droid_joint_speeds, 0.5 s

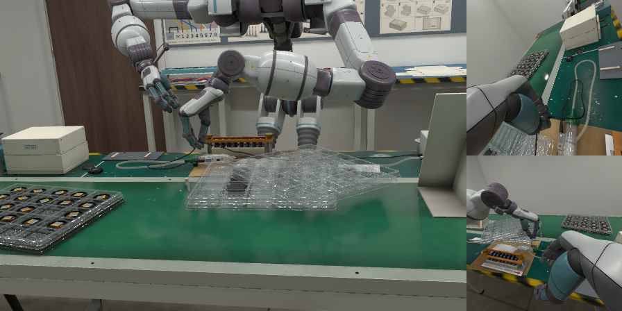R joints 70 98 -72 137 82 -17 37, 459 -277 165, -10 57 -82, 98 17 0, 50, tips 21 23 153, 34 94 155, 9 93 155. L joints 78 27 -65 108 40 -71 30, 682 -90 89, 0 -1 -100, -76 65 -1, 0, tips 22 -47 154, 30 -62 155, 6 -60 154. Torso joints 440. Base. Camera 1962 519 441, -90 -35 -27, -34 94 -6

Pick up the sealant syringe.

[0.00, 0.00, 0.00, 0.00, 0.01, 0.00, -0.01, 0.58, 0.000, 0.000, 0.000, 0.000, 0.000, 0.000, 0.000, 0.000, 0.000, -0.02, -0.20, 0.00, -0.12, -0.42, -0.32, 0.61, 1.00, 0.002, -0.005, -0.002, -0.001, 0.004, -0.002, 0.000, 0.000, -0.002, 0.000, 0.000, 0.000, 0.002]
